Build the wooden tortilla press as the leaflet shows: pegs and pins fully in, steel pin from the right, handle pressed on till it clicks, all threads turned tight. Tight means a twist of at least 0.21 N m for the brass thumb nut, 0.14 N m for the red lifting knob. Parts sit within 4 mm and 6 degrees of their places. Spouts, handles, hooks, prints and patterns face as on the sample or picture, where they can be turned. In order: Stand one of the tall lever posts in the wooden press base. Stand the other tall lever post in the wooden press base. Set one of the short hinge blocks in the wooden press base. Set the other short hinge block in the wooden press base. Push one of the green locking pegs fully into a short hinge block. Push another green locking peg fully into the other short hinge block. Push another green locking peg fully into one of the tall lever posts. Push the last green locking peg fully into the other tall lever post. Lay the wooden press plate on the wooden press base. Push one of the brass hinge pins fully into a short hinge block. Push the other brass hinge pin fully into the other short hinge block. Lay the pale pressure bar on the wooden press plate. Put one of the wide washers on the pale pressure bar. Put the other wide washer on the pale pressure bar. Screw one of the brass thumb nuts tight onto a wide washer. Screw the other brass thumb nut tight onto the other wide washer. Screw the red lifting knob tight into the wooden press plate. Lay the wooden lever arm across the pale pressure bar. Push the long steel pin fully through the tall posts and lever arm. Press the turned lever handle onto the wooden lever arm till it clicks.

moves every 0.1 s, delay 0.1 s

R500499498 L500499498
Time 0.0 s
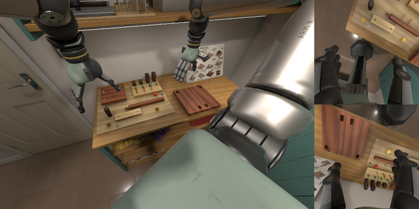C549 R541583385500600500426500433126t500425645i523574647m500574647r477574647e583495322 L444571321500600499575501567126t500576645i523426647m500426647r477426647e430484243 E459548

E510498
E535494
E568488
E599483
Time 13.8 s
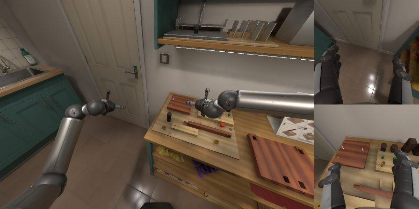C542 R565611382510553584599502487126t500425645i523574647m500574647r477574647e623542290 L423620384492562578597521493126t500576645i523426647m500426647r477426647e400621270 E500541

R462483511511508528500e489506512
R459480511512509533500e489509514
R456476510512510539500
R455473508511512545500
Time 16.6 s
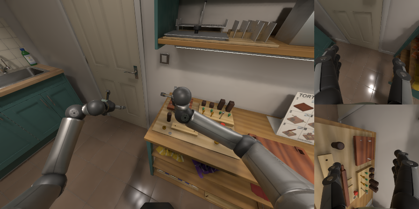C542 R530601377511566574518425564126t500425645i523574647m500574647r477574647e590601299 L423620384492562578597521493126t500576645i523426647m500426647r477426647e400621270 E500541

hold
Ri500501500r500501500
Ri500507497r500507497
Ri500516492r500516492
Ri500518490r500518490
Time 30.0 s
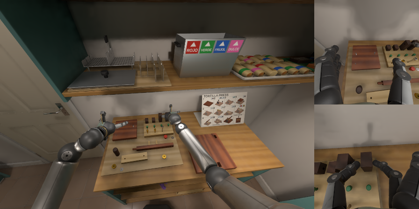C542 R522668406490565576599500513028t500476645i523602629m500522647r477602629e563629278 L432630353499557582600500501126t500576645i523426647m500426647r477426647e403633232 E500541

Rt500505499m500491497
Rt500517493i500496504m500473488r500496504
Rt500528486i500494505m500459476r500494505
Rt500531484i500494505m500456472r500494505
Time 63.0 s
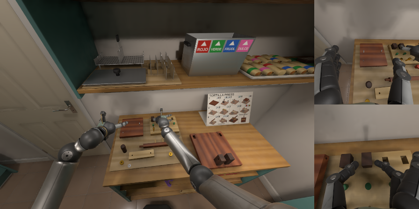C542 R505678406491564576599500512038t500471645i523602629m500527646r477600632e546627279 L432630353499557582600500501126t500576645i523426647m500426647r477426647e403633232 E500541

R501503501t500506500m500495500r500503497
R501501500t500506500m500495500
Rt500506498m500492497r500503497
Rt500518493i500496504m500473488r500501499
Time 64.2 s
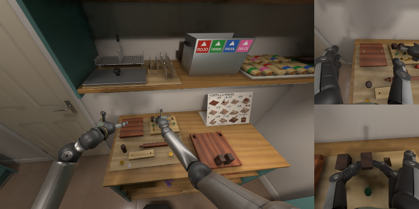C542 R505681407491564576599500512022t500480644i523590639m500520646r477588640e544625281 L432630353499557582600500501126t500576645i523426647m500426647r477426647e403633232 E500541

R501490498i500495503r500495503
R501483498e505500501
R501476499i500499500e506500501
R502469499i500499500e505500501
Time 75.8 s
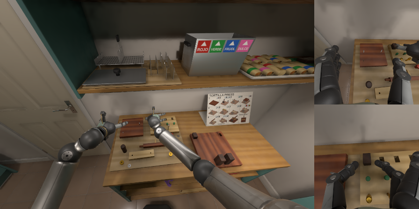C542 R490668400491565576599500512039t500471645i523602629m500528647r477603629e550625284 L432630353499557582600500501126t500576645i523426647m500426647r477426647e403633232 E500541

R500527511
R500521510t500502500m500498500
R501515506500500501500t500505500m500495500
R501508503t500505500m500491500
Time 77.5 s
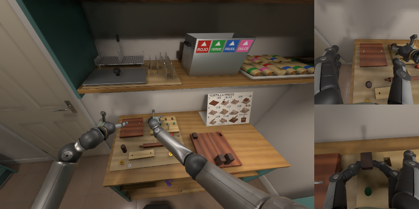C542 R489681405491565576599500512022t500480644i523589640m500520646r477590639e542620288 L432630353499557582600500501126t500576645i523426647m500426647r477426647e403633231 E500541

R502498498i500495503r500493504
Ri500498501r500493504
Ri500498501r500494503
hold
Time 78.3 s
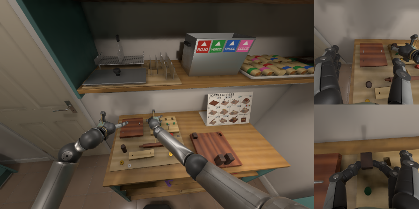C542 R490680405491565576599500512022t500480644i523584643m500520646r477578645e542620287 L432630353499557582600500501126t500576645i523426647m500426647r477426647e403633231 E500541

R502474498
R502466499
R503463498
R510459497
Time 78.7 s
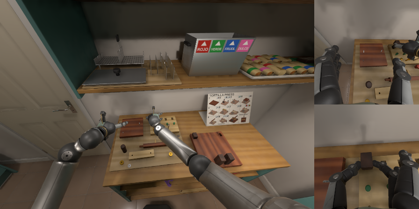C542 R490670405491565576599501512022t500480644i523582644m500520646r477578645e546621287 L432630353499557582600500501126t500576645i523426647m500426647r477426647e403633232 E500541

R519458494e521504499
R533466490e529508493
R547478487e533513485
R556489484e534516477
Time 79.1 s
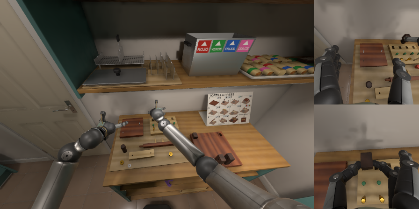C542 R498653403491565576599500512022t500480644i523582644m500520646r477578645e556624285 L432630353499557582600500501126t500576645i523426647m500426647r477426647e404633232 E500541

R560496483e532515472
R561499483e528514470
R560500483e523513470
R561500482e519512470
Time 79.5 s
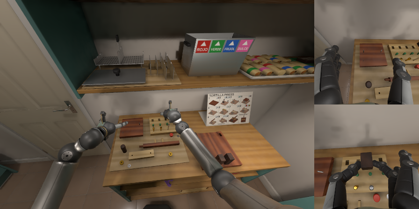C542 R522651396491564576599500512022t500480644i523582644m500520646r477578645e569631274 L432630353499557582600500501126t500576645i523426647m500426647r477426647e403633232 E500541

R562499482e515509471
R561499483e511507474
R561500483e509505478
R562500482e509504482
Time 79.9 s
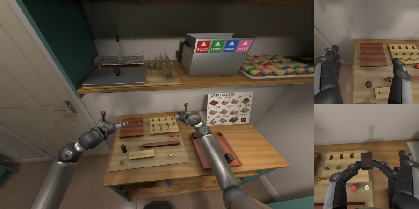C542 R549651389491564576599500512022t500480644i523582644m500520646r477578645e577635261 L432630353499557582600500501126t500576645i523426647m500426647r477426647e403633232 E500541

R560499483e510502487
R562500483500501500500e513500490
R562499483e517497492
R562500482e521495494
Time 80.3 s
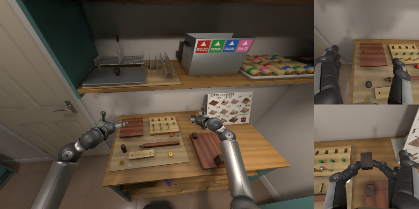C542 R575651382491564576599500511022t500480644i523582644m500520646r477578645e581636254 L432630353499557582600500501126t500576645i523426647m500426647r477426647e403633232 E500541

R561499482e525493495
R562499482
R560500482
R556507483
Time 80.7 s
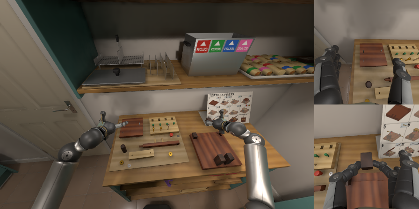C542 R602651375492564576599500511022t500480644i523582644m500520646r477578645e591633251 L432630353499557582600500501126t500576645i523426647m500426647r477426647e403633232 E500541

R551515484
R541528488
R531537491
R520534493
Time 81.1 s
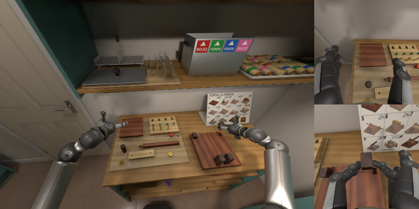C542 R624658369491564576599500511022t500480644i523582644m500520646r477578645e600630248 L432630353499557582600500501126t500576645i523426647m500426647r477426647e403633232 E500541

R512523495
R505511497
hold
hold
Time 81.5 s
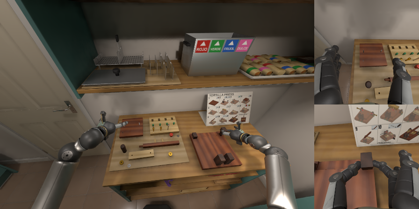C542 R630669367491564576599500511022t500480644i523582644m500520646r477578645e601630246 L432630353499557582600500501126t500576645i523426647m500426647r477426647e403633232 E500541

hold
hold
R498499500
hold
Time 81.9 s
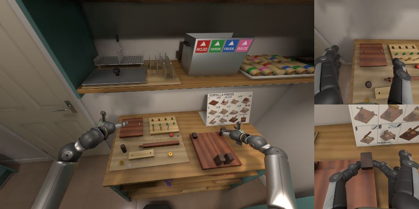C542 R630669367492564576599500511022t500480644i523582644m500520646r477578645e601630246 L432630353499557582600500501126t500576645i523426647m500426647r477426647e403633232 E500541

hold
R499498499
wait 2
R499502499500501500500
R498505499500502499500
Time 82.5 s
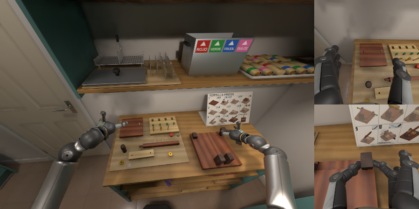C542 R630669368492564576599500511022t500480644i523582644m500520646r477578645e600630246 L432630353499557582600500501126t500576645i523426647m500426647r477426647e403633232 E500541

R498506499500502499500
R498505499500502499500
hold
R499501499
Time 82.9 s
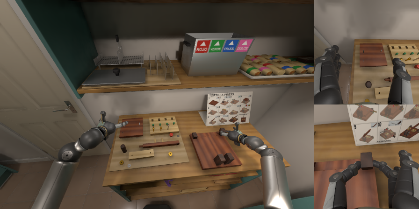C542 R630672368495565576600499508022t500480644i523582644m500520646r477578645e599631246 L432630353499557582600500501126t500576645i523426647m500426647r477426647e403633232 E500541

hold
hold
hold
R499501498
R499503498
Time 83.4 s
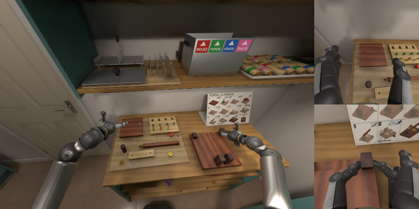C542 R630673368495565576600499508022t500480644i523582644m500520646r477578645e598631245 L432630353499557582600500501126t500576645i523426647m500426647r477426647e403633232 E500541

R499504499
R500504499
R500505499
R499506499
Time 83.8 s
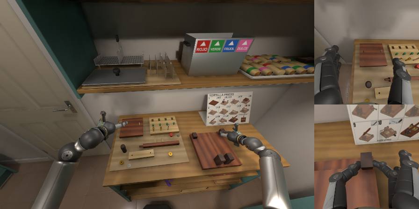C542 R630674368495564576600499508022t500480644i523582644m500520646r477578645e598631246 L432630353499557582600500501126t500576645i523426647m500426647r477426647e403633232 E500541

R499509499
R499511499
R499512499
R499512499
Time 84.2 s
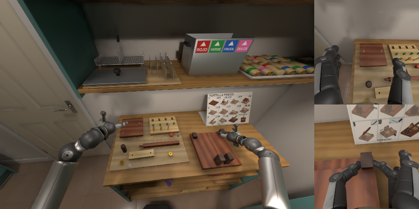C542 R630675368495564577600498508022t500480644i523582644m500520646r477578645e598632246 L432630354499557582600500501126t500576645i523426647m500426647r477426647e403633233 E500541

R499512499
R499512499
R499512499
R499512499
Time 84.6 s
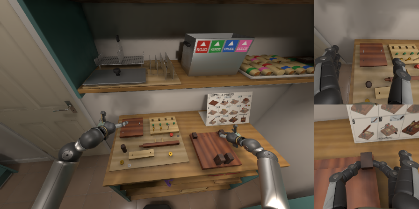C542 R630678368495564577600498508022t500480644i523582644m500520646r477578645e598632246 L432630354499557582600500501126t500576645i523426647m500426647r477426647e403633233 E500541

R499512499
R499513499
R499513499
R499512499
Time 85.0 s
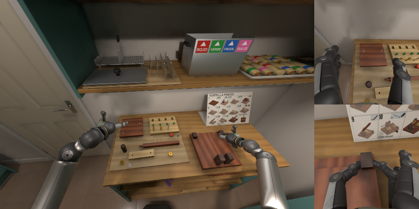C542 R630680368495564577600498508022t500480644i523582644m500520646r477578645e598632246 L432630354499557582600500501126t500576645i523426647m500426647r477426647e403633233 E500541

hold
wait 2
Rt500516494m500474489
R499508499t500500501m500499500
R500506499t500499500m500500501
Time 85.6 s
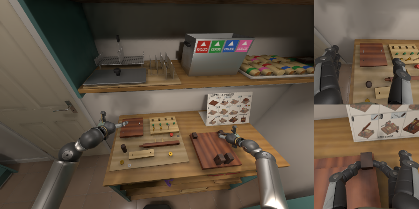C542 R630680369495564577600498508023t500479644i523582644m500520646r477578645e598632247 L432630354499557582600500501126t500576645i523426647m500426647r477426647e403633233 E500541

R500501499m500499500
R501492498t500500499m500499499
R501486495t500500499m500500499
R501480490t500498499m500502499
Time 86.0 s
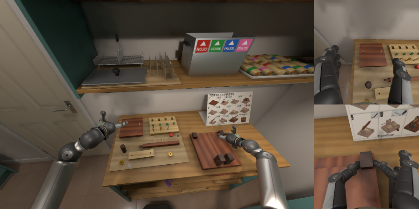C542 R630680367495565576600499508027t500477644i523582644m500522647r477578645e597632245 L432630353499557582600500501126t500576645i523426647m500426647r477426647e403633232 E500541

R500475487501499499500t500500501i500516490m500499500r500518490
R496470487506497493500t500504499i500519486m500492498r500523485
R491467490511495486500t500513497i500512492m500479493r500515490
R481468495514490479500t500500501i500509492m500501501r500510492
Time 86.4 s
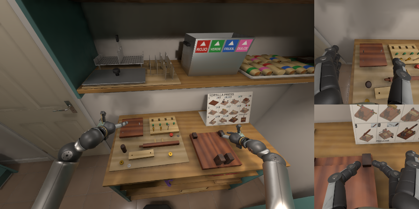C542 R629669363497560580599491510022t500478644i523596634m500518645r477596635e597632240 L432630353499557582600500501126t500576645i523426647m500426647r477426647e403633232 E500541

R472472501514487474500r500508493
R463483505513486471500t500494502
R456492506512486470500i500504496m500505501r500504496
R453497507511487470500i500504496
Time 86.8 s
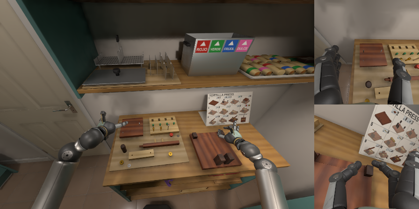C542 R617659364502544590585452522025t500478645i523599633m500521647r477601631e592635228 L432630353499557582600500501126t500576645i523426647m500426647r477426647e403633232 E500541

R453499507510489470500r500503497
R453500507508490469500
R454499506505492469500r500504496
R453499506502493470500i500504496
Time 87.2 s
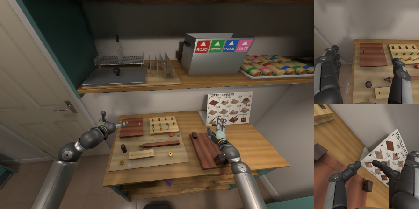C542 R597659367504531595550417525027t500477645i523598633m500522647r477600631e585637223 L432630353499557582600500501126t500576645i523426647m500426647r477426647e403633232 E500541

R453499507500494471500r500504497
R454499508498494471500
R454499507495494472500i500504496r500503497e489504514
R454498507493494473500r500500499
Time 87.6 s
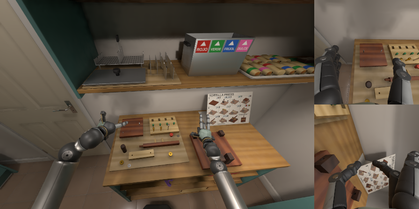C542 R577659371508530595508405529027t500477645i523598633m500522647r477603629e578639224 L432630353499557582600500501126t500576645i523426647m500426647r477426647e403633232 E500541

R453498507492493473500
R454499508491491474500i500504496
R455499508490489476500r500501500
R454498508489486477500r500499501
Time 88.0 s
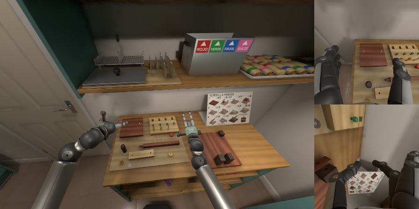C542 R557659374510538592468414539027t500477645i523598633m500522647r477602629e573641232 L432630353499557582600500501126t500576645i523426647m500426647r477426647e403633232 E500541

R455499507489484478500i500506494r500500501
R456499507490482479500
R456499507490480480500
R456499507490478482500i500504496
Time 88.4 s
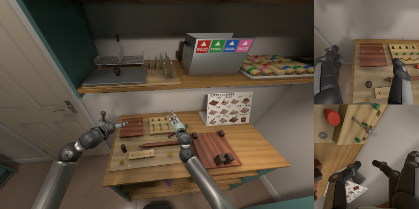C542 R537659377503550587433436539027t500477645i523599632m500522647r477603629e571640245 L432630353499557582600500501126t500576645i523426647m500426647r477426647e403633232 E500541

R456499507491476483500
R456499508492475484500
R456499508492474485500
R455499507492473486500
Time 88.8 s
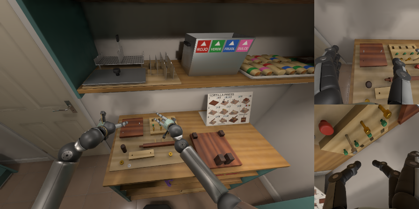C542 R517659381488562578410461517027t500477645i523599633m500522647r477603629e570638257 L432630353499557582600500501126t500576645i523426647m500426647r477426647e403633232 E500541

R457500507493474487500i500504496
R460504507498476486500
R466509505502479485500
R478511502503485488500
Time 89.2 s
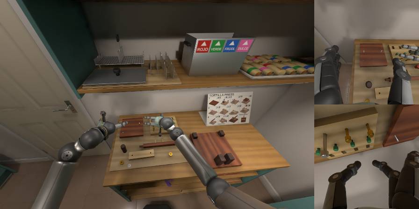C542 R499661384476571567403483484027t500477645i523598633m500522647r477603629e563634269 L432630353499557582600500501126t500576645i523426647m500426647r477426647e404633232 E500541

R488510501503490492500i500504496
R496506499
hold
hold
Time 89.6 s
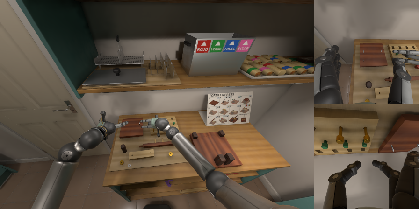C542 R493665385476571566404493472027t500477645i523598633m500522647r477603629e563631275 L432630353499557582600500501126t500576645i523426647m500426647r477426647e403633232 E500541

Ri500504496
hold
R501499500500499500500
R501503500
R500508502501500500500i500504496
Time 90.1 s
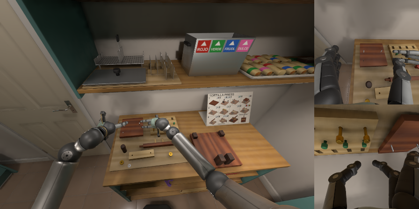C542 R493665385475571566405493471027t500477645i523598633m500522647r477603629e563631275 L432630353499557582600500501126t500576645i523426647m500426647r477426647e403633232 E500541

R500517504e495499501
R499526508501500500500
R498530509501500501500
R498527509502500501500
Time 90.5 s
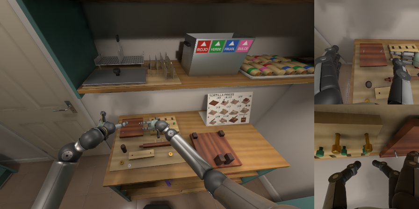C542 R492674388475570567405494471027t500477645i523597634m500522647r477603629e561631275 L432630353499557582600500501126t500576645i523426647m500426647r477426647e403633232 E500541

R499521507t500504500i500505495m500496500
R499512505t500505500m500495500
R500505502t500505500m500495500
R500502500t500505500m500495500
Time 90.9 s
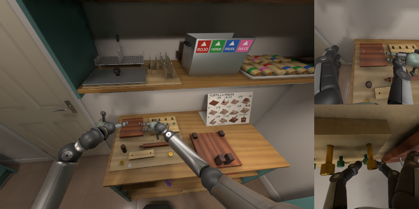C542 R491682391474569568405493471020t500480645i523598633m500518647r477603629e558629278 L432630353499557582600500501126t500576645i523426647m500426647r477426647e403633232 E500541

R501500499t500505500m500495500
Rt500505500m500495500
Rt500501500m500499500
Rt500510496i500503497m500484493r500498502
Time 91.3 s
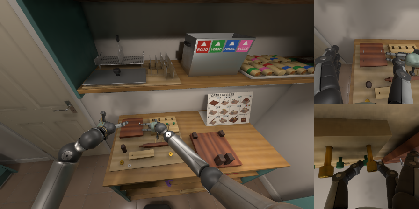C542 R491682391474569568405493471013t500484645i523598633m500515647r477603629e558629278 L432630353499557582600500501126t500576645i523426647m500426647r477426647e403633232 E500541

Rt500520490i500501500m500469482r500495504
Rt500527484i500497502m500460473r500494505
Ri500495504r500494505
Rt500526485i500494505r500494505
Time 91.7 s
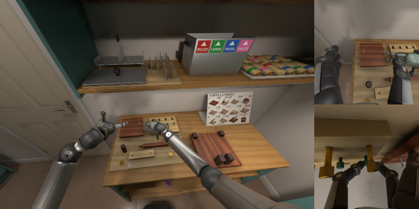C542 R491683391474569568405493471008t500486644i523596635m500513646r477598633e558629278 L432630353499557582600500501126t500576645i523426647m500426647r477426647e403633232 E500541

Rt500525486i500493505r500494505
Ri500495503r500493505
hold
R503500498i500496502
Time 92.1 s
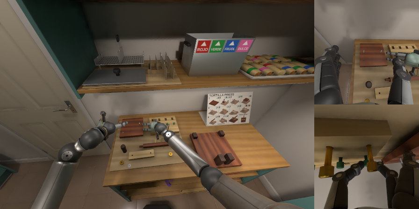C542 R491682391474569568405493471008t500487644i523589639m500513646r477591639e558629278 L432630353499557582600500501126t500576645i523426647m500426647r477426647e403633232 E500541

Ri500494504r500498501
hold
Ri500494504m500460474r500497502
Ri500497502r500496502
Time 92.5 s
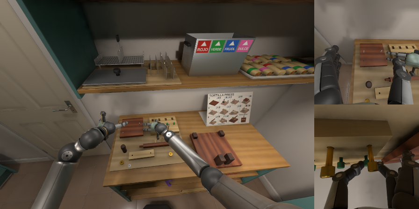C542 R492682391474569568405493471008t500487644i523588640m500513646r477588641e558629278 L432630353499557582600500501126t500576645i523426647m500426647r477426647e403633232 E500541

hold
Ri500499501r500498501 Li500496498r500496498
Rr500497501 Li500487494r500487494
Ri500500499 Li500481490r500481490
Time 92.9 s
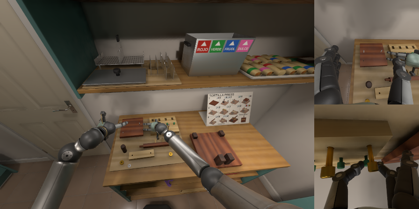C542 R492682391474569567405493471008t500487644i523588641m500513646r477584643e558629278 L432630353499557582600500501126t500576645i523424646m500426647r477424646e403633232 E500541

Li500477486r500477486
R502500499500500499500r500496501 Li500483488r500483488
Li500490492r500490492
hold
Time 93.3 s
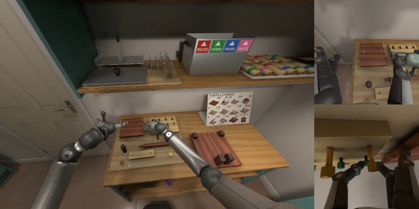C542 R492682391474569567405493471008t500487644i523587641m500513646r477579644e558629278 L432630353499557582600500501126t500576645i523400632m500426647r477400632e403633232 E500541

hold
R502496499
R502490498 Lt500498500m500502500
R501481499 Lt500495500m500505500
R501472499 Lt500492500m500508500
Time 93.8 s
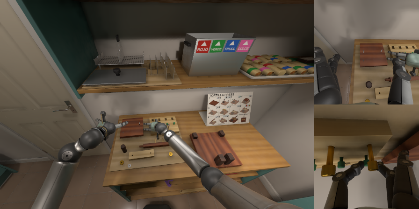C542 R492681390474570567405493471008t500487644i523584643m500513646r477578645e558629277 L432630353499557582600500501126t500575645i523399630m500427647r477399630e403633231 E500541

R501466499 Lt500490500m500510500
R501462499 Lt500490500m500510500
R500458500 Lt500491500m500511500
R500456500 Lt500493500m500511500
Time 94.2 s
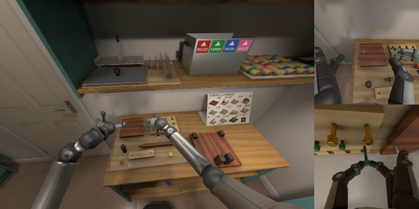C542 R492668391475569567405493471008t500487644i523584643m500513646r477578645e560629278 L432630353499557582600500501109t500565646i523399630m500438647r477399630e403633232 E500541

R500463499 Lt500494500m500511500
R501474499 Lt500494499m500511500
R501486499 Lt500493499m500511500
Lt500492499m500511500
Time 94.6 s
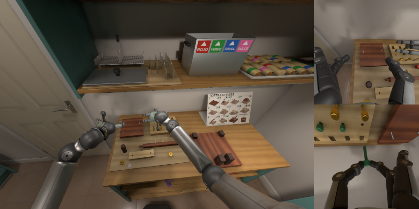C542 R492653391475569567405494471008t500487644i523584643m500513646r477578645e560628280 L432630353499557582600500501088t500557646i523399630m500451647r477399630e403633232 E500541

Lt500492500m500512500
Lt500491500m500512500
Lt500491500m500512500
Lt500491500m500512500 B500497500
